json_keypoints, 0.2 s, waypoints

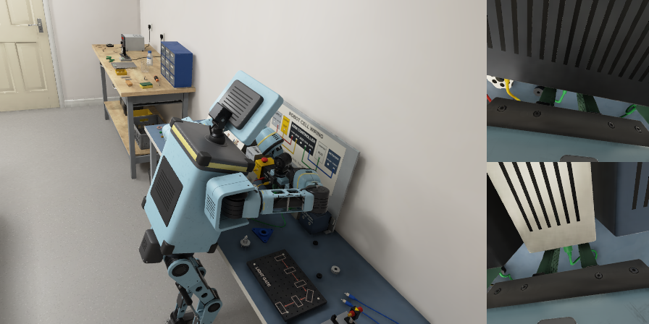R 494 -67 58, 1 0 -100, 2 -100 0, 30. L 493 73 59, 1 2 -100, 0 -100 -2, 30. Base. Camera -498 -1126 1156, 46 72 -52, 88 -47 12
{"right": {"points": [493.4, -66.7, 178.4, 494.0, -41.8, 58.3, 494.8, -92.3, 58.4]}, "left": {"points": [491.2, 70.0, 178.8, 492.5, 47.6, 58.3, 492.6, 98.1, 59.5]}, "base": [0.0, 0.0, 0.000]}

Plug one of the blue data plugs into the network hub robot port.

{"right": {"points": [491.4, -66.1, 195.4, 491.9, -41.2, 75.3, 492.6, -91.7, 75.4]}, "left": {"points": [489.3, 70.6, 195.8, 490.3, 48.2, 75.3, 490.5, 98.6, 76.5]}}
